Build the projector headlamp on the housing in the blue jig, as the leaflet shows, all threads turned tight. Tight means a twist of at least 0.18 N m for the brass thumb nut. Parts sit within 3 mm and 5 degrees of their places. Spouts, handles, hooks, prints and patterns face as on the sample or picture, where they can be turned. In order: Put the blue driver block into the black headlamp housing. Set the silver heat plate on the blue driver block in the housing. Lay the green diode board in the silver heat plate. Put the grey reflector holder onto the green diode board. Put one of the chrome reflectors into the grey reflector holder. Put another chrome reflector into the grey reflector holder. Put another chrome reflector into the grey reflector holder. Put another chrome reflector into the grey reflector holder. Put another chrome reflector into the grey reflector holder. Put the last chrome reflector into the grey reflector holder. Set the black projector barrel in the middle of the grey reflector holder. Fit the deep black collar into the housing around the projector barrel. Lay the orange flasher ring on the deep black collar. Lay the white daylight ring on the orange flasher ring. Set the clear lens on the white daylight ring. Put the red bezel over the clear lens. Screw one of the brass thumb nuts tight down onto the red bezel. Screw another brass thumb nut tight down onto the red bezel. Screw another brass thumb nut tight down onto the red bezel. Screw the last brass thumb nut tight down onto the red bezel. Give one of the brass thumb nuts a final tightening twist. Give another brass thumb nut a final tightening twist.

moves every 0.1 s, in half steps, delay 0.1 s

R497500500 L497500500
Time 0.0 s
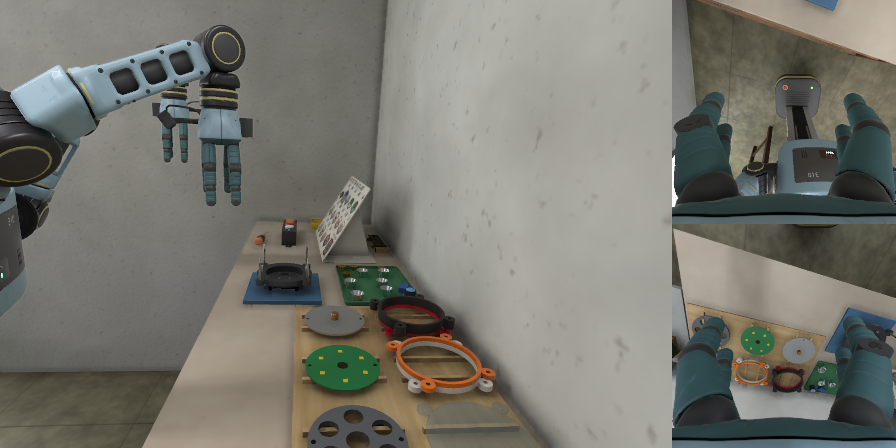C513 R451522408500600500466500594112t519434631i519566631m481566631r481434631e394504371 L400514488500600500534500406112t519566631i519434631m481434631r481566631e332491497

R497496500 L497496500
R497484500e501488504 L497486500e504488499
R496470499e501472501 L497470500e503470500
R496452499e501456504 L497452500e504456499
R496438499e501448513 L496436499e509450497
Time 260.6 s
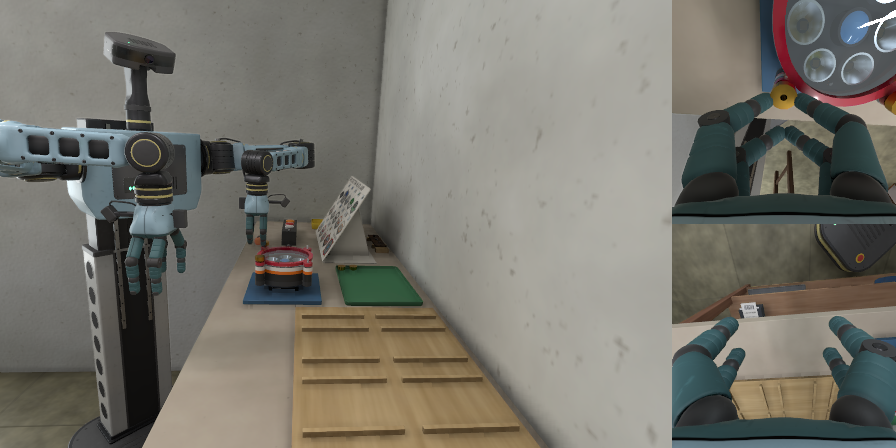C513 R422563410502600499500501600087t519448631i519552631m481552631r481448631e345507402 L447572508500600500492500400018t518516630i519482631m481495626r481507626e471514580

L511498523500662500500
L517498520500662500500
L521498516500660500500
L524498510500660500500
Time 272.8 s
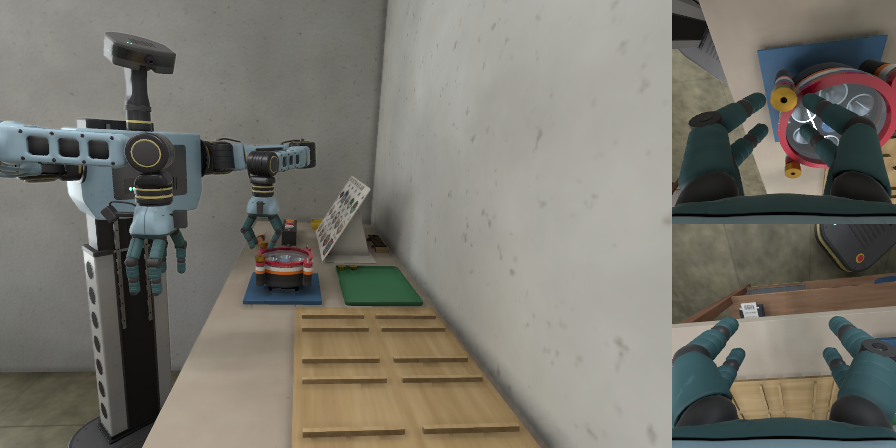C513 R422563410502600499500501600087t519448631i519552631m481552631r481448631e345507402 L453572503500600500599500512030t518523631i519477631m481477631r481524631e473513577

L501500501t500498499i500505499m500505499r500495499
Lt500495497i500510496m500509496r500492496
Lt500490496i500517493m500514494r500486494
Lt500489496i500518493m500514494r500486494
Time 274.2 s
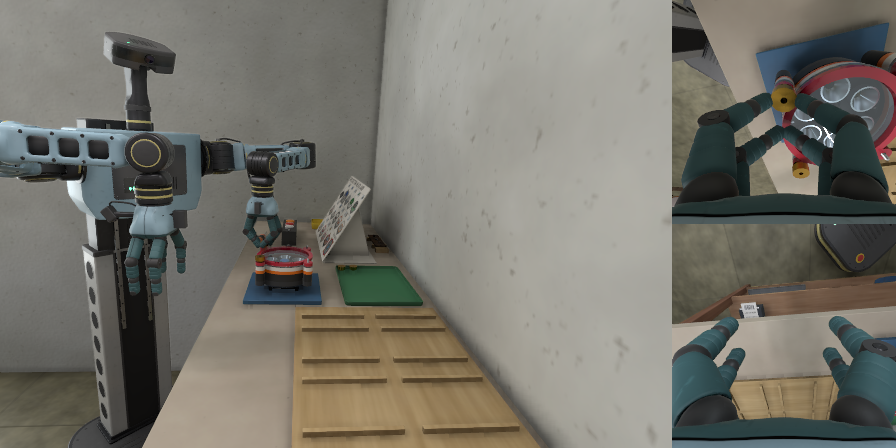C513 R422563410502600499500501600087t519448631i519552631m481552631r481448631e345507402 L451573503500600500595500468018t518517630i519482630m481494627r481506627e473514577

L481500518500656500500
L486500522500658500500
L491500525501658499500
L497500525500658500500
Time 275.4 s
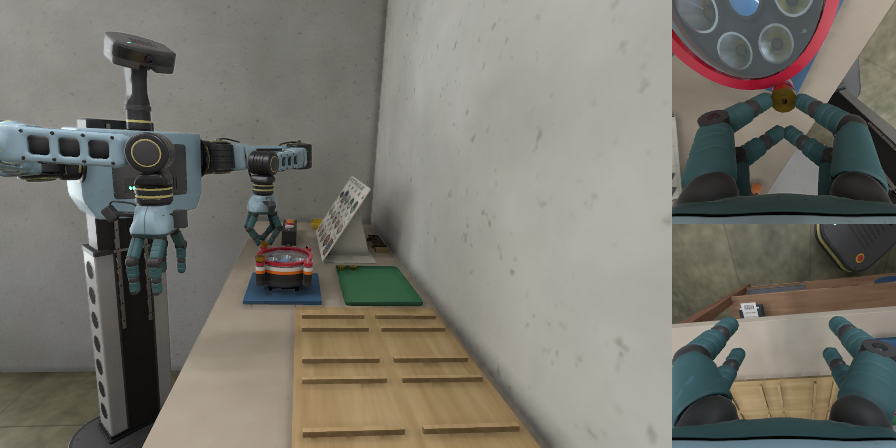C513 R422563410501600499500501600087t519448631i519552631m481552631r481448631e345507402 L451573512499600500406499466018t518517630i519482630m481494627r481506627e469515586

L523500495500656497500e500496494
L521500488501656499500e507500490
L517498483501656499500e509500483
L514498480500656500500e507496479
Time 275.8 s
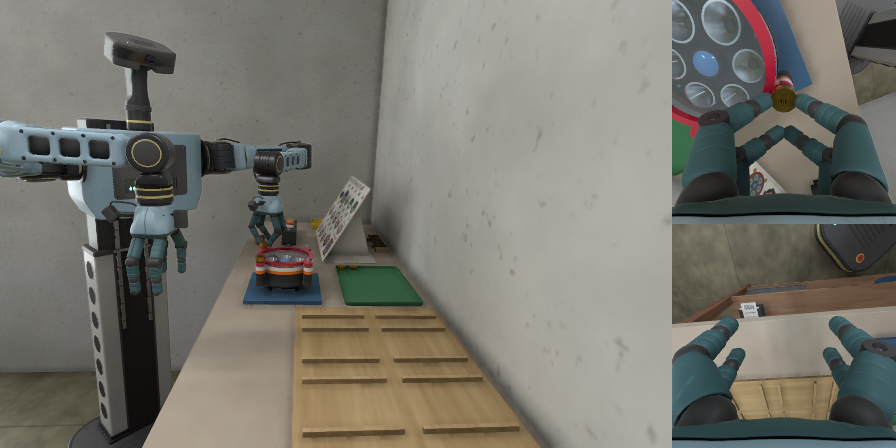C513 R422563410501600499500501600087t519448631i519552631m481552631r481448631e345507402 L455573512500600500418500558018t518517630i519482630m481494627r481506627e469515586

L510500479500646500500
L505498479500628500500t500491498i500515495m500505498r500495498
L500498486500588500500t500497499i500505498m500502499r500498499
L497498491500550500500t500501500i500499500m500499500r500501500
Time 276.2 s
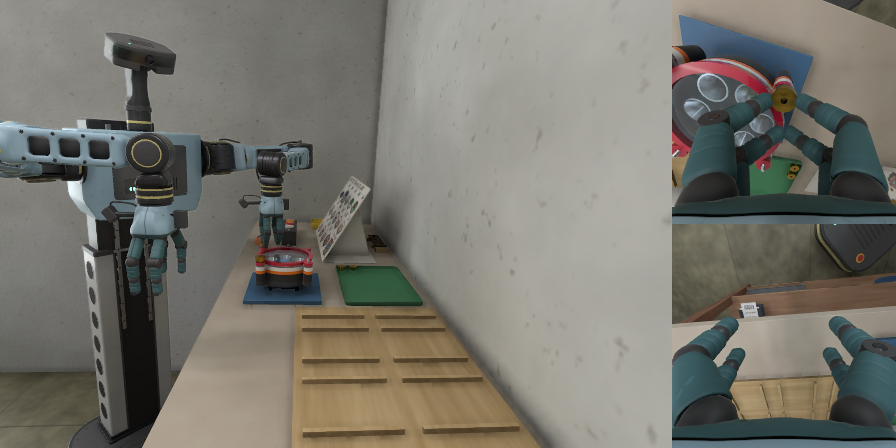C513 R422563410501600499500501600087t519448631i519552631m481552631r481448631e345507402 L457573509500600500474500597018t518517630i519482630m481494627r481506627e470515584

L497500497t500503500i500497500m500497500r500503500
Lt500505500i500495500m500495500r500505500
Lt500508500i500492500m500487502r500513502
Lt500505500i500495500m500486503r500514503
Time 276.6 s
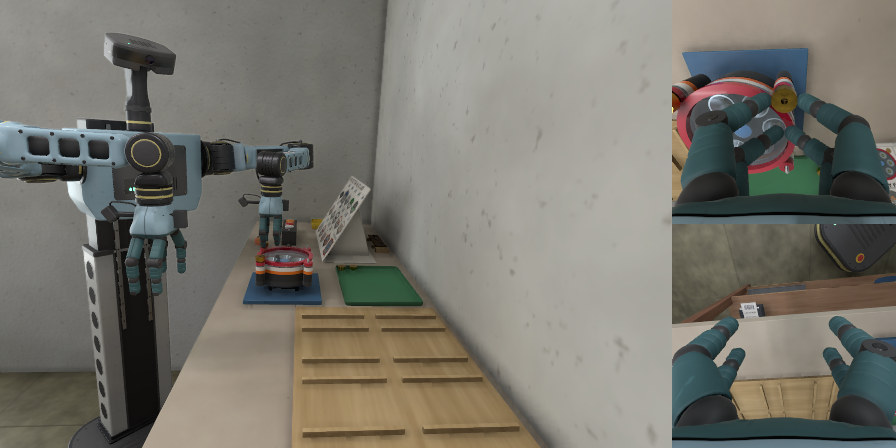C513 R422563410501600499500501600087t519448631i519552631m481552631r481448631e345507402 L457573508500600500496500600025t518521631i519480631m481492627r481509627e470515583

Lm500487503r500512503
Lr500508502
Lm500495501
hold
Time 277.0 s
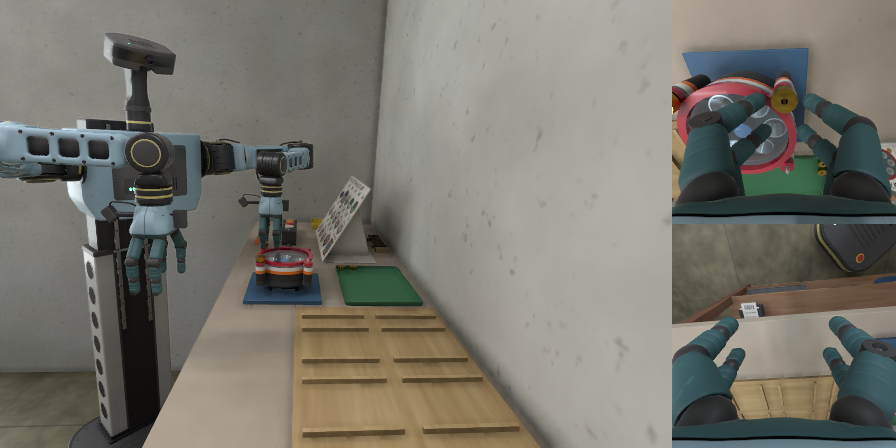C513 R422563410501600499500501600087t519448631i519552631m481552631r481448631e345507402 L457573508500600500496500600035t518526631i519475631m481477630r481523630e470515583

hold
L497498506500464500500
L496498513500426500500
L493498518500388500500
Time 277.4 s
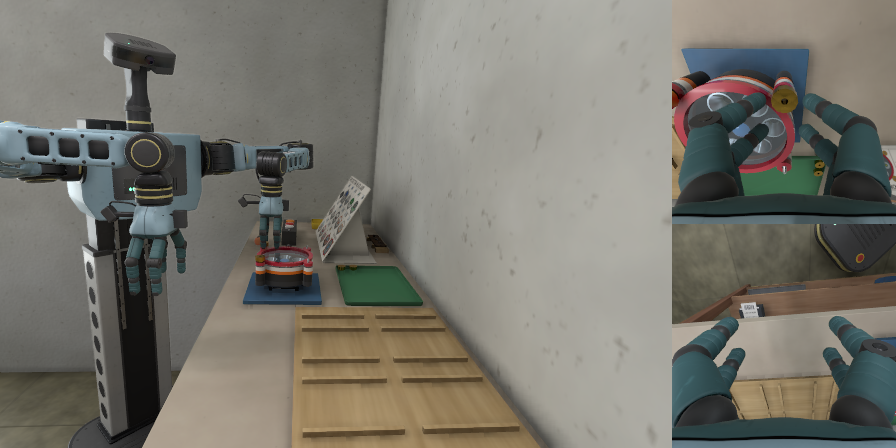C513 R422563410501600499500501600087t519448631i519552631m481552631r481448631e345507402 L457573508500600500481499598035t518526631i519475631m481475631r481525631e470515583

L488498520499366499500
L483500520499352499500
L480500517500346500500e494496511
L477500514500344500500
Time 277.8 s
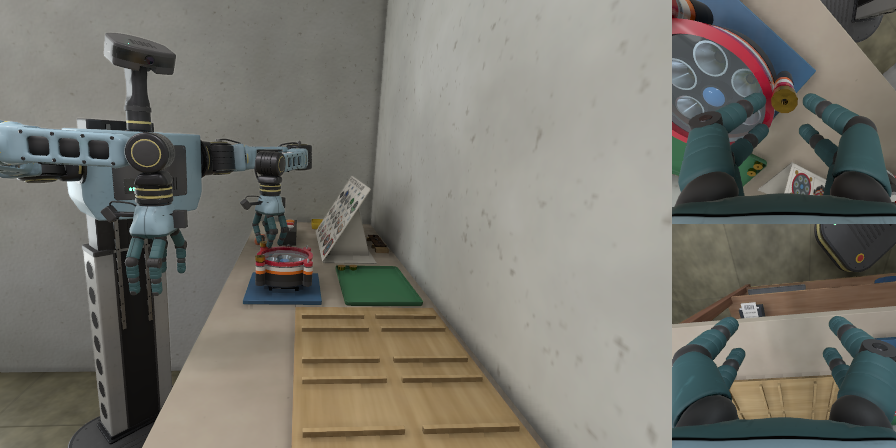C513 R422563410501600499500501600087t519448631i519552631m481552631r481448631e345507402 L455573511500600500419500558035t518526631i519475631m481475631r481525631e469516586

L474498508500342500500
L473498504500342500500
L473498498500342500500
L476500493499344501500
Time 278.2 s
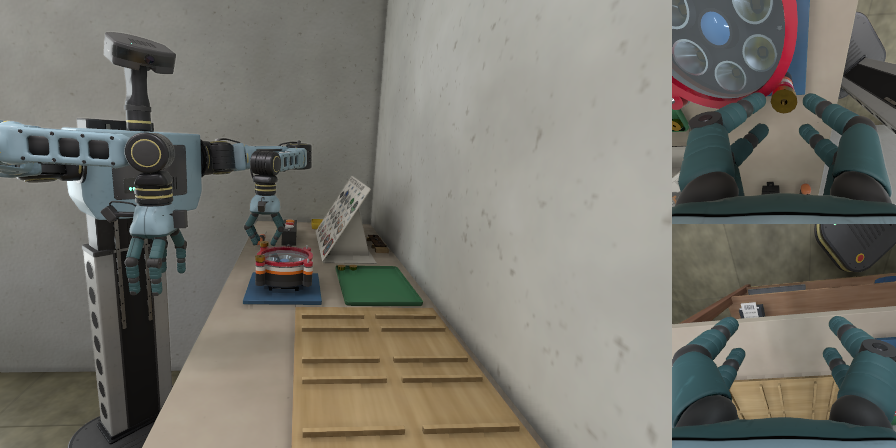C513 R422563410501600499500501600087t519448631i519552631m481552631r481448631e345507402 L451573512500600500403500476035t518526631i519475631m481475631r481525631e469515586

L478500488499344501500e507494479
L480500483500344500500e512492472
L483498480500342500500e512490466
L489498477500342500500e512494466
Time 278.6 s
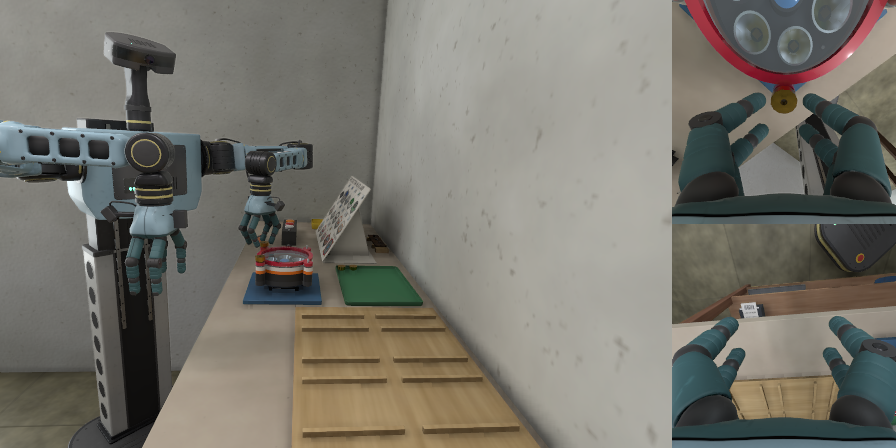C513 R422563410501600499500501600087t519448631i519552631m481552631r481448631e345507402 L449573510500600500454500411035t518526631i519475631m481475631r481525631e470515583

L495498477500342500500e510494468
L500500477499344499500e510496476
L505498479499344499500e507496473
L509498480499344499500e507498482
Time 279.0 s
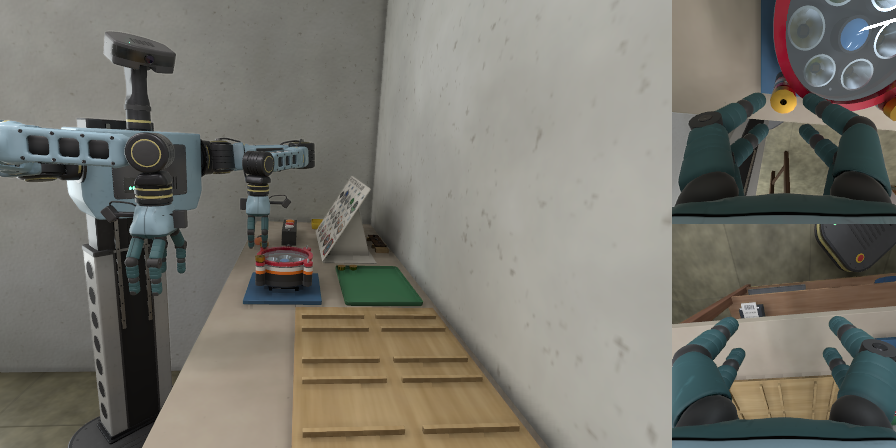C513 R422563410501600499500501600087t519448631i519552631m481552631r481448631e345507402 L448573506500600500538500407035t518526631i519475631m481475631r481525631e472514578

L513498482499342501500e504498485
L517500486499342501500e503498492
L520500489500344500500
L520498495500354500500
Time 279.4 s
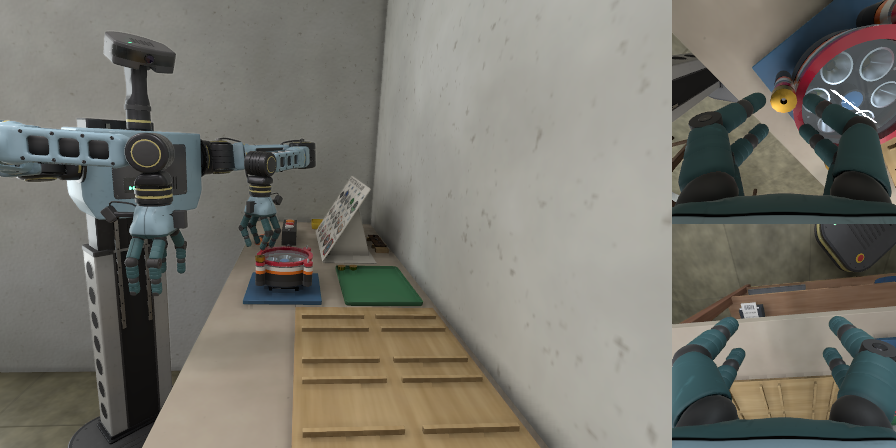C513 R422563410501600499500501600087t519448631i519552631m481552631r481448631e345507402 L451573503500600500595500468035t518526631i519475631m481475631r481525631e473513577

L518498499500372500500t500495500i500505500m500505500r500495500
L513498502499412499500t500489500i500511500m500511500r500489500
Lt500489500i500511500
L501500501500480500500t500498499i500504499m500504499r500496499
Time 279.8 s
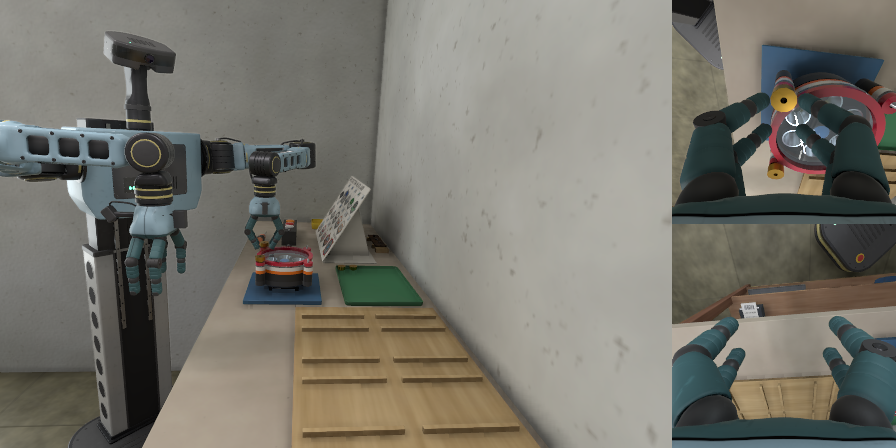C513 R422563410501600499500501600087t519448631i519552631m481552631r481448631e345507402 L454573503500600500597500524021t518518631i519481631m481483631r481517631e472514577

Lt500496498i500510496m500508497r500492497
L497500500t500491496i500517493m500514494r500486494
Lt500489496i500518493m500514494r500486494
Lt500488496i500519493m500512495r500488495
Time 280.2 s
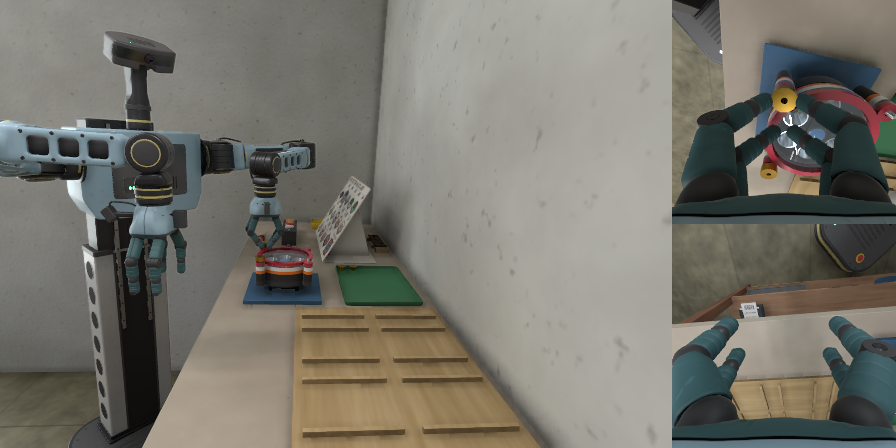C513 R422563410501600499500501600087t519448631i519552631m481552631r481448631e345507402 L454573503500600500596500527019t518518630i519482630m481492627r481508627e473514577

Lt500487496
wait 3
L492500500500536500500
L486500500500574500500
L480500503500612500500e501496496
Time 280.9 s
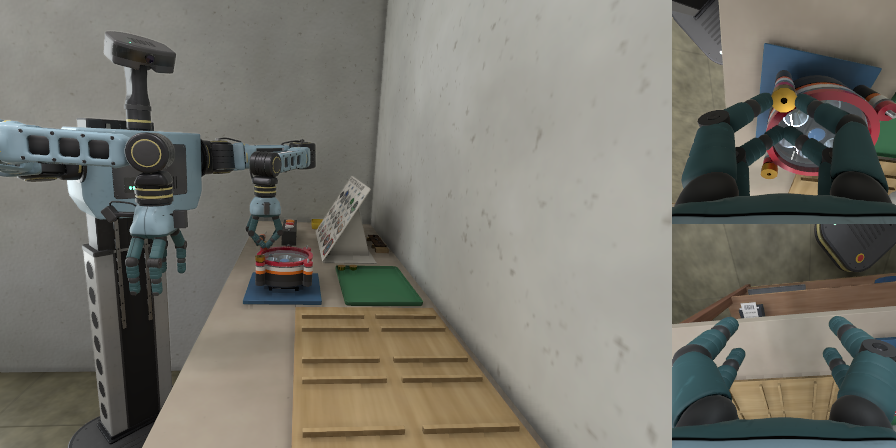C513 R422563410501600499500501600087t519448631i519552631m481552631r481448631e345507402 L454573503500600500597500523018t518517630i519482631m481494627r481506627e473514577

L477500505500634500500e500494494
L476500510500648500500
L477500514499654499500
L480500519500656500500
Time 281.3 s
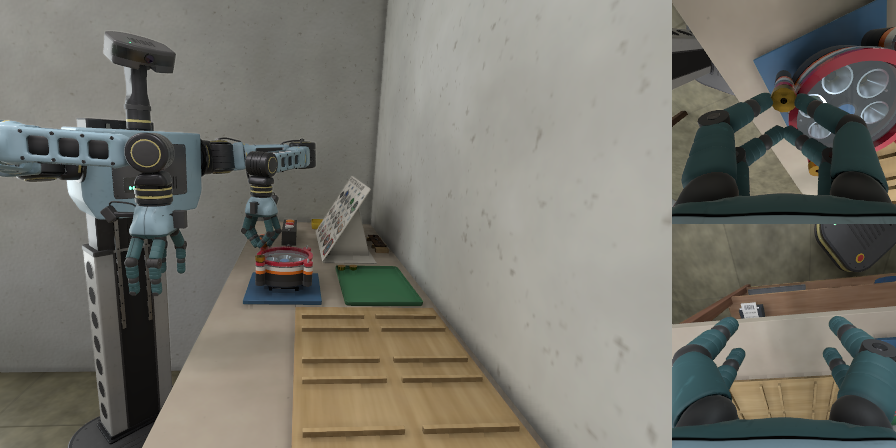C513 R422563410501600499500501600087t519448631i519552631m481552631r481448631e345507402 L450573503500600500586500449018t518517630i519482631m481494627r481506627e473514577

L486500522500656500500
L490500524500656500500
L495500527500656500500e491500528
L501500527500658500500
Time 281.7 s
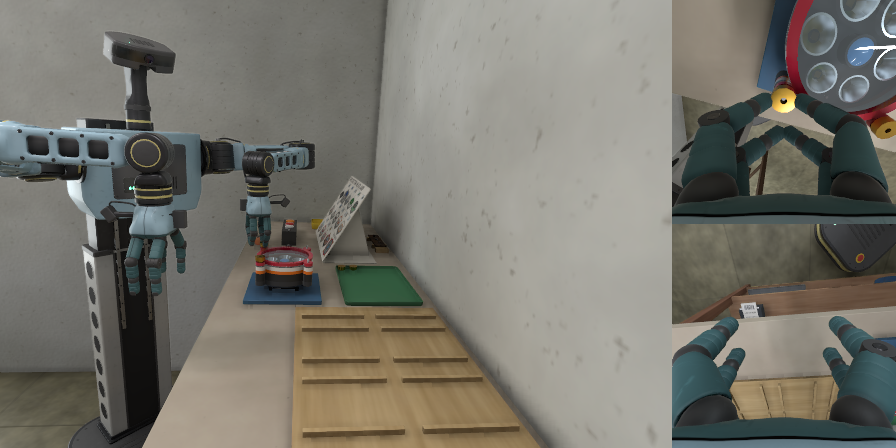C513 R422563410502600499500501600087t519448631i519552631m481552631r481448631e345507402 L448573507500600500518500402018t518517630i519482631m481494627r481506627e472515580

L505500526500658500500
L511500523500658500500
L515500519500656500500
L520500514500656500500
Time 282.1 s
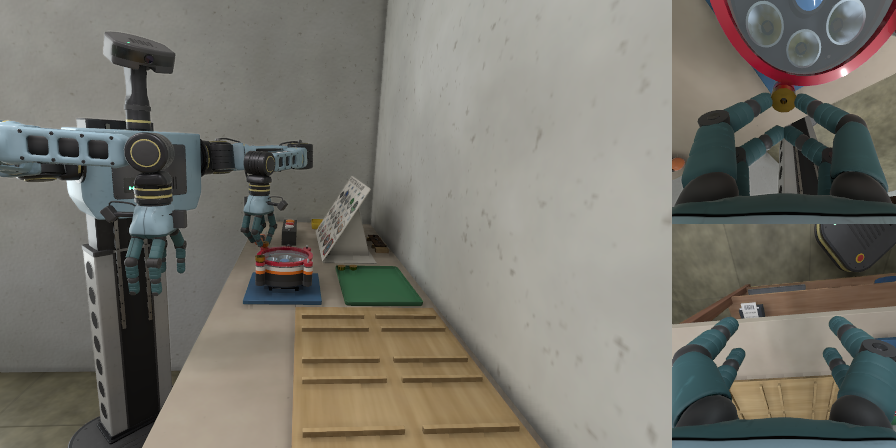C513 R422563410502600499500501600087t519448631i519552631m481552631r481448631e345507402 L449573511499600500437499422018t518517630i519482631m481494627r481506627e470515585

L521500510500658500500e493498515
L524500505500658500500
L524500499499658499500t501489496i500520492
L523500495499658499500
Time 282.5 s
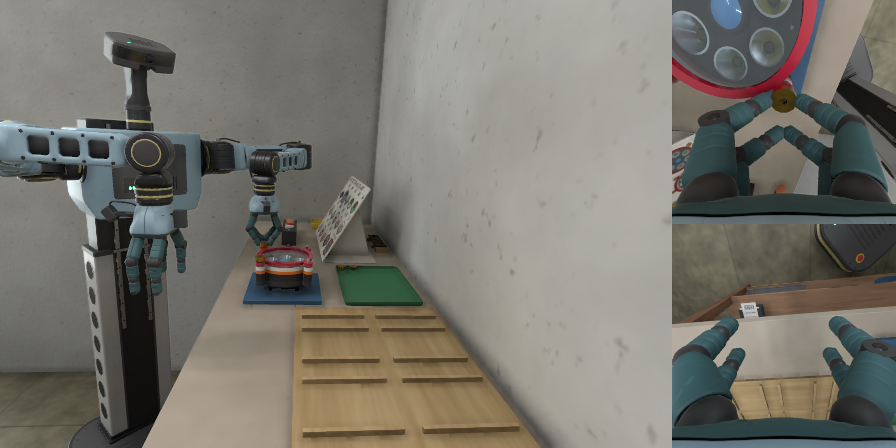C513 R422563410501600499500501600087t519448631i519552631m481552631r481448631e345507402 L452573512499600500401499486018t518517630i519482631m481494627r481506627e469515587

L521500490500656497500
L519500485501656499500
L514500480501656499500e509492478
L510500479500646500500
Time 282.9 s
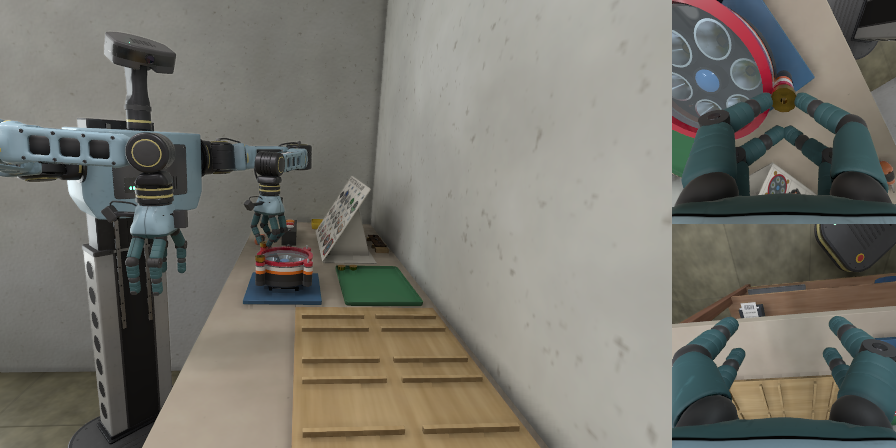C513 R422563410501600499500501600087t519448631i519552631m481552631r481448631e345507402 L456573511500600500432500574018t519517630i519483631m481494627r481506627e469516585

L505500479500628500500t500491497i500515495m500505498r500495498
L500500486500588500500t500497499i500505498m500502499r500498499
L499500493500550500500t500501500i500499500m500499500r500501500
L497500497t500503500i500496500m500497500r500503500
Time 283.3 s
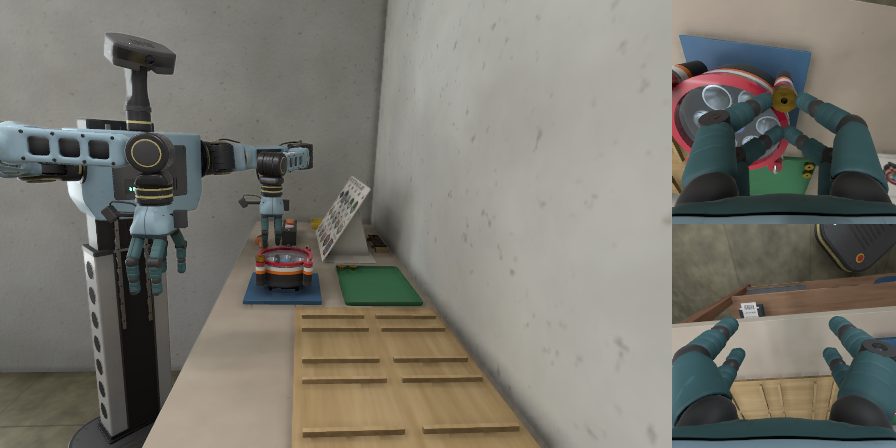C513 R422563410501600499500501600087t519448631i519552631m481552631r481448631e345507402 L457573508500600500487500599019t519518630i519482631m481494627r481506627e470515583

Lt500505500i500495500m500495500r500505500
Lt500508500i500492500m500487502r500513502
Lt500505500i500495500m500486503r500514503
Lm500488503r500512503
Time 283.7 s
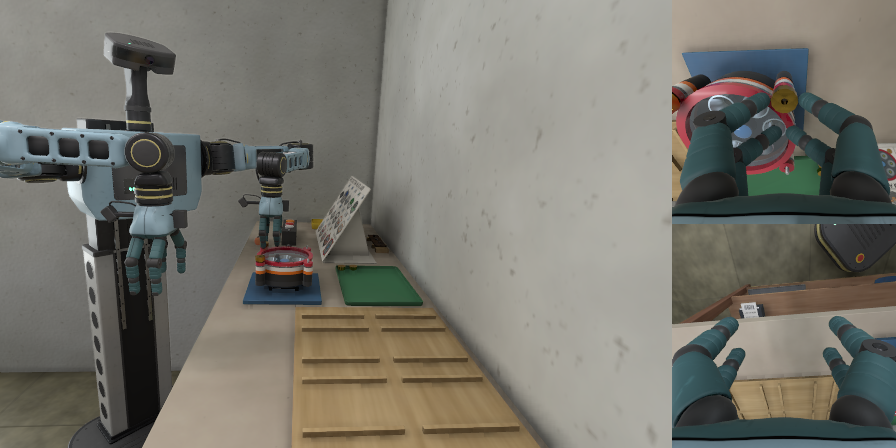C513 R422563410501600499500501600087t519448631i519552631m481552631r481448631e345507402 L457573508500600500496500600029t519523631i519477631m481488627r481512627e470515583

Lt499500500m500492502r500508502
hold
Lm500497501r500503501
hold
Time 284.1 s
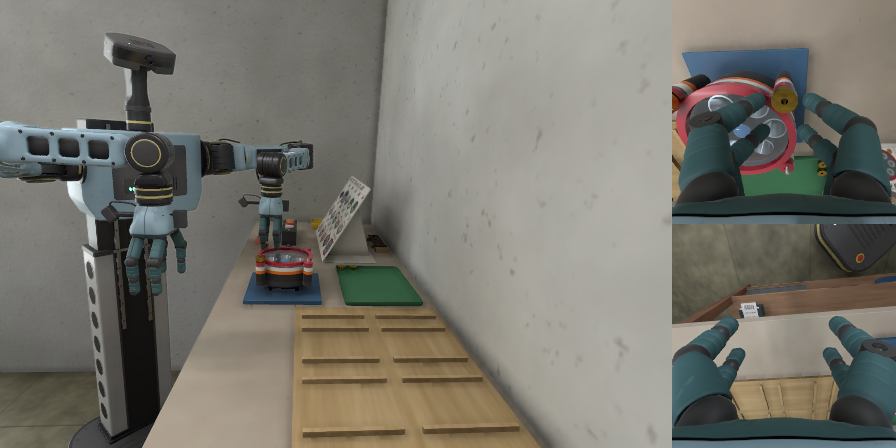C513 R422563410501600499500501600087t519448631i519552631m481552631r481448631e345507402 L457573508500600500496500600035t518526631i519475631m481476631r481524631e470515583

hold
L497498506500464500500
L496498513500426500500
L493498518500388500500
L487498521500366500500
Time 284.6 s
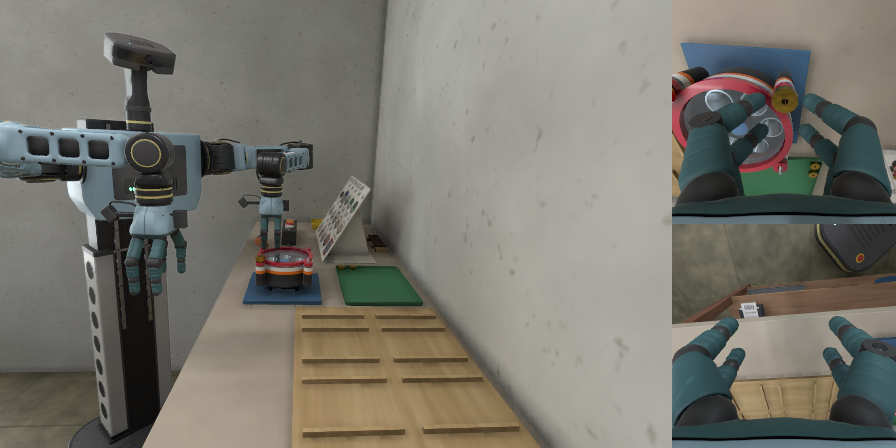C513 R422563410501600499500501600087t519448631i519552631m481552631r481448631e345507402 L457573509499600500474500596035t518526631i519474631m481475631r481525631e470515584

L483498520500352500500
L480498517500346500500e494496511
L477500514500344500500
L474500508500344500500
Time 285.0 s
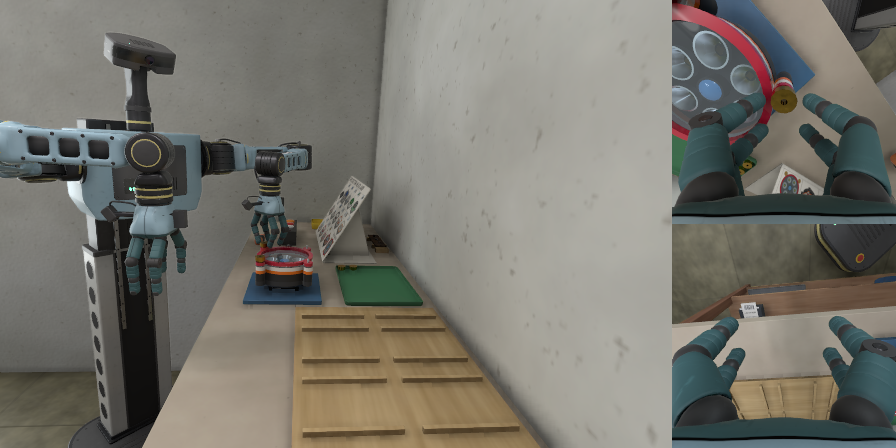C513 R422563410501600499500501600087t519448631i519552631m481552631r481448631e345507402 L455573511499600500418499558035t518526631i519474631m481475631r481525631e469516586

L475500502500344500500
L475498497500342500500
L476498493500342500500
L478500488500342500500e509492475
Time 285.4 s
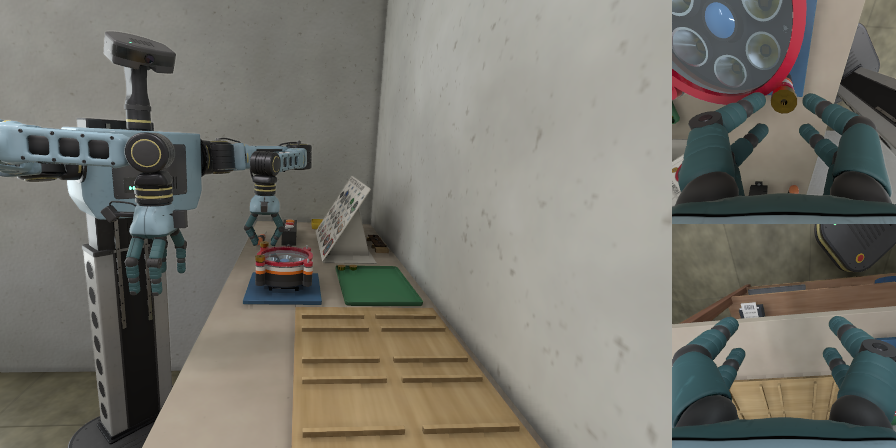C513 R422563410501600499500501600087t519448631i519552631m481552631r481448631e345507402 L451573512499600500406500466035t518526631i519474631m481475631r481525631e469516586

L480500483500344500500
L483498480500344500500
L488498479500342500500
L495498477500342500500
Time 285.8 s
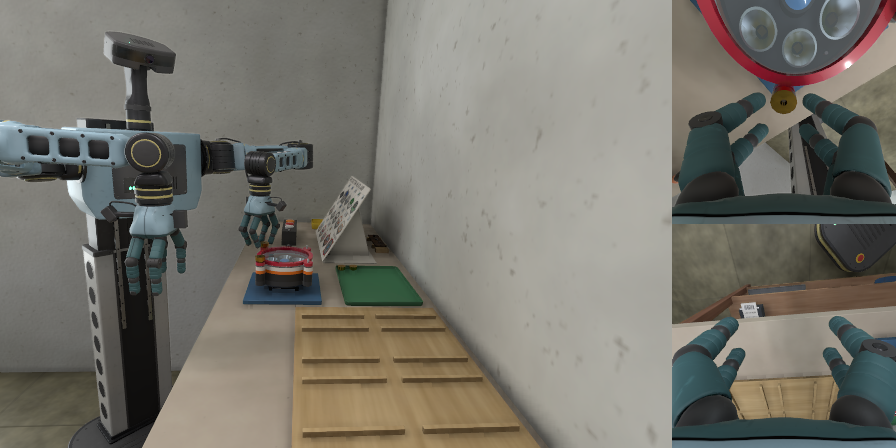C513 R422563410501600499500501600087t519448631i519552631m481552631r481448631e345507402 L449573509500600500454500411035t518526631i519474631m481475631r481525631e470515583

L500500477499342499500e509492472
L505500479499344499500
L509498480499344499500
L513498482499344501500
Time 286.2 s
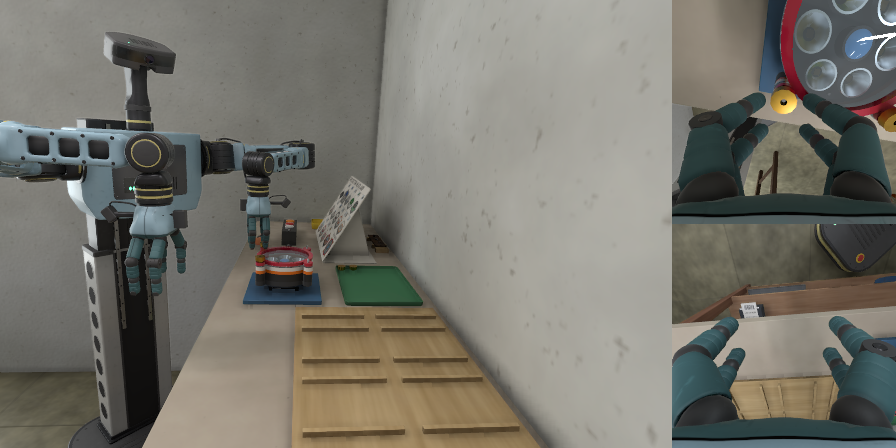C513 R422563410501600499500501600087t519448631i519552631m481552631r481448631e345507402 L449573505500600500547500412035t518526631i519474631m481475631r481525631e472514578

L517498486499342501500
L520500489499344501500e502496493
L520498495500354500500
L518498499500372500500t500495500i500505500m500506500r500494500
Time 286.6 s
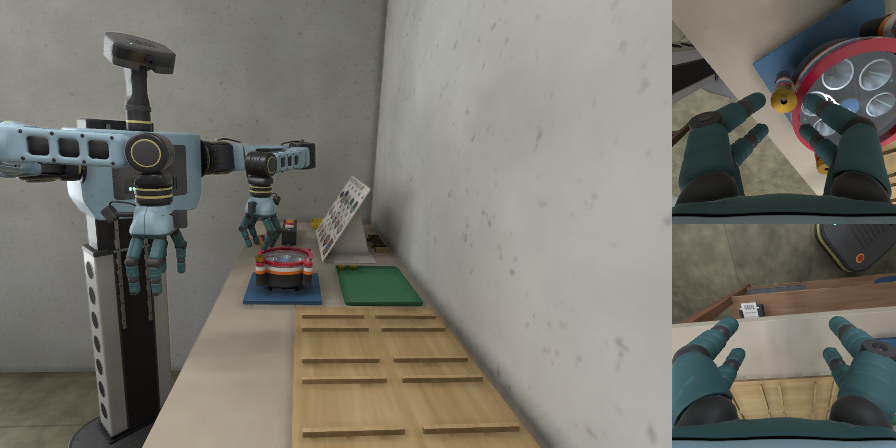C513 R422563410501600499500501600087t519448631i519552631m481552631r481448631e345507402 L451573503500600500595500468035t518526631i519474631m481475631r481525631e473514577

L513500502500412500500t500489500i500511500m500511500r500489500
L506500503500450500500t500489500i500511500
Lt500498500i500505499m500505499r500495499
Lt500495498i500511496m500510496r500490496
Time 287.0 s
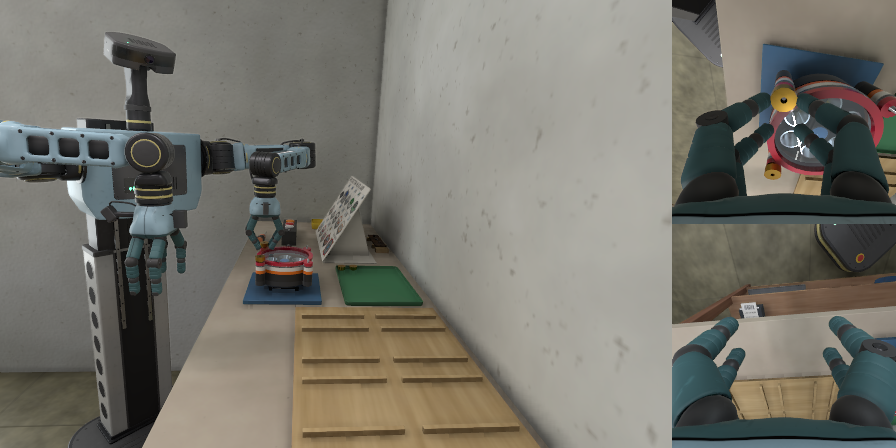C513 R422563410501600499500501600087t519448631i519552631m481552631r481448631e345507402 L454573503500600500597500524021t518518631i519481631m481483631r481517631e472514577

Lt500490495i500518492m500515493r500485493
Lt500488495i500518492m500515493r500485493
Lt500487495i500519492m500512495r500489495
Lm500508497r500492497
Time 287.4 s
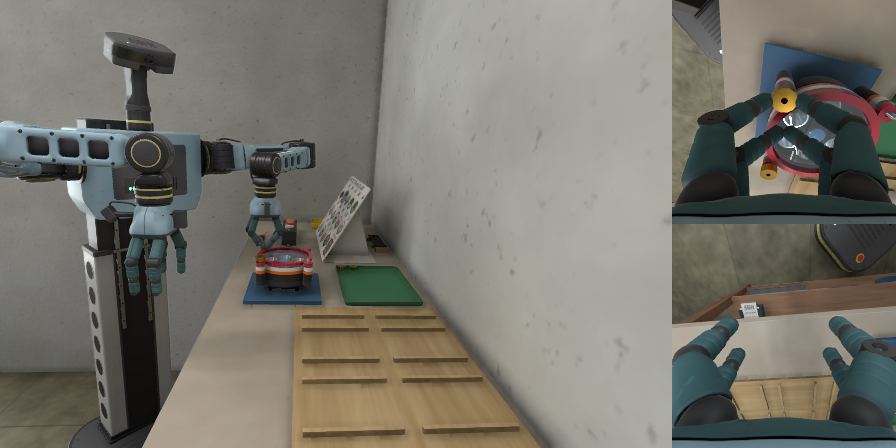C513 R422563410501600499500501600087t519448631i519552631m481552631r481448631e345507402 L454573503500600500596500527019t518517630i519482630m481494627r481506627e472514577

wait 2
L492498500500536500500
L486498500500574500500
L480500503501612499500
L477500505500636497500e501500496
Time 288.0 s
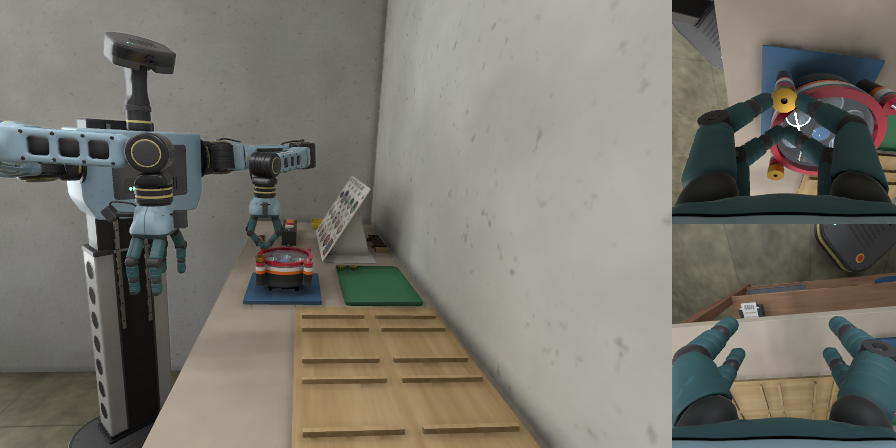C513 R422563410501600499500501600087t519448631i519552631m481552631r481448631e345507402 L453573503500600500600500505019t518517630i519482630m481494627r481506627e473514577

L476498510499648499500e499494501
L477498514500654500500
L481498518500656500500
L486500522500656500500
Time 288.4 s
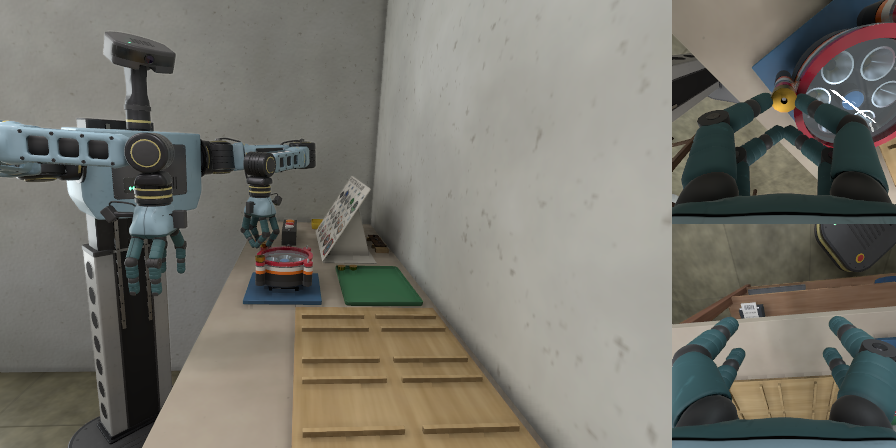C513 R422563410501600499500501600087t519448631i519552631m481552631r481448631e345507402 L449573504500600499573500432019t518517630i519482630m481494627r481506627e472514577

L490500524500656500500
L495498527501656499500
L500498525501658499500e491500522
L507498524500658500500e490500530
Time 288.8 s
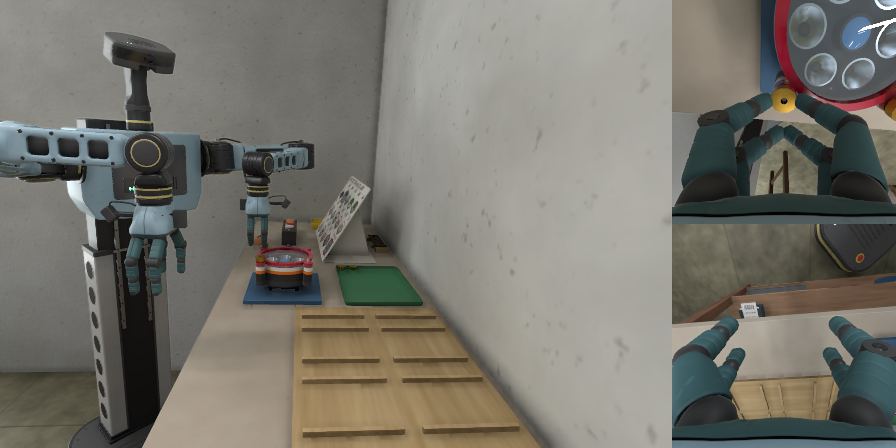C513 R422563410502600499500501600087t519448631i519552631m481552631r481448631e345507402 L448573507500600500507500400019t518517630i519482630m481494627r481506627e471515580

L511498523500658500500e488500525
L515498519500658500500e490502524
L520500514500658500500e491502520
L521498510500656500500
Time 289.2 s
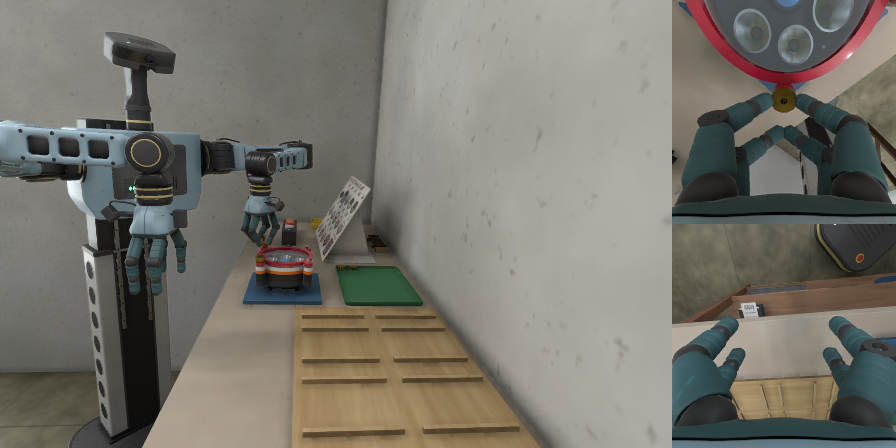C513 R422563410501600499500501600087t519448631i519552631m481552631r481448631e345507402 L450573511499600500422499438019t518517630i519482630m481494627r481506627e469515585

L523498506500656500500
L523498500500656500500
L523498495500658497500
L520498489499658499500
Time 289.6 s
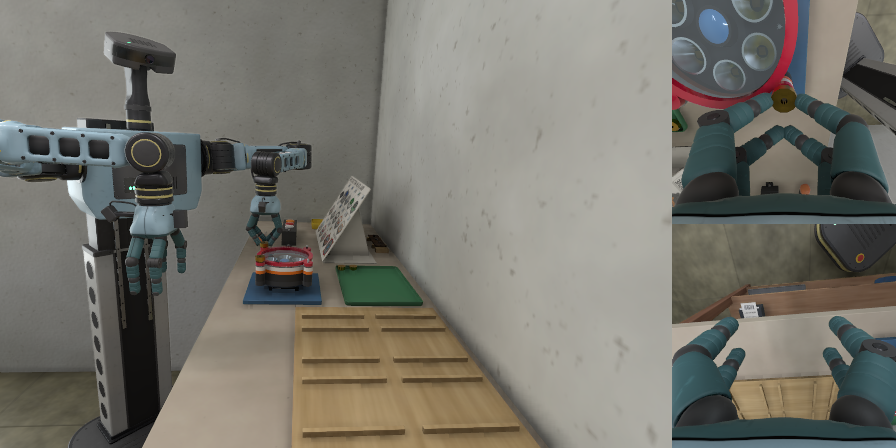C513 R422563410501600499500501600087t519448631i519552631m481552631r481448631e345507402 L453573512499600500402499518019t518517630i519482630m481494627r481506627e469516587

L517498483500658500500e507494485
L514498480500656500500
L510498479500646500500
L506498480499628499500t500491497i500515495m500506497r500494497
